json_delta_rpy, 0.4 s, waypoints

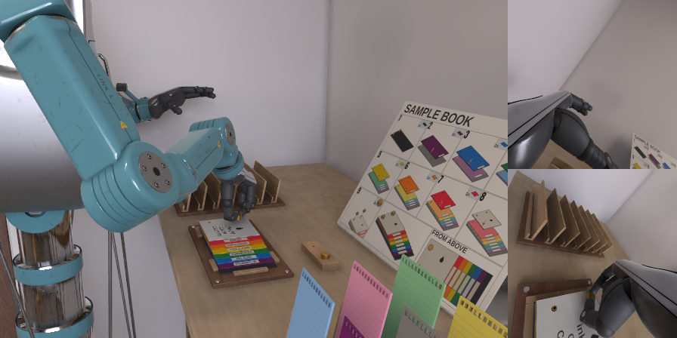R 380 -31 27, 0 0 -100, 75 67 0, 4, tips 18 33 106, 19 59 108, 6 45 63. L 347 292 241, 54 -84 -6, -80 -49 -34, 96, tips 15 12 123, 21 -106 124, 4 -106 125. Base. Camera 152 -943 384, 27 93 -25, 96 -28 -1

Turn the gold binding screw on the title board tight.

{"right": {"position": {"x": -0.8, "y": 0.2, "z": 0.0}, "rotation": {"roll": 0.1, "pitch": -0.4, "yaw": -23.4}, "grip": 0.00, "thumb": {"thumb_x": 0.9, "thumb_y": 6.3, "thumb_z": -2.4}, "index": {"index_x": 1.0, "index_y": -6.2, "index_z": -2.8}, "middle": {"middle_x": 0.0, "middle_y": 0.0, "middle_z": -0.1}}, "left": {"position": {"x": 0.1, "y": 0.5, "z": -0.1}}, "base": {"forward": -0.2, "left": -0.1, "turn_left": 0.0}}
